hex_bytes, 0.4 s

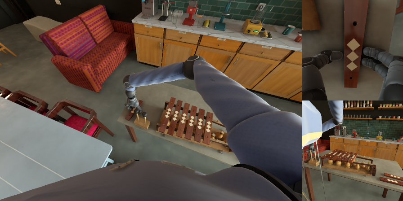R -156 923 538, 0 100 0, -86 0 51, 50, tips 0 -37 160, 15 35 161, -15 35 161. Base. Camera 929, 0 82 57, 100 0 0

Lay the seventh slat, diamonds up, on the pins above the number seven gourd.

7F97FE832800800800B948008317F48007CB7F98007CD7ED800800800
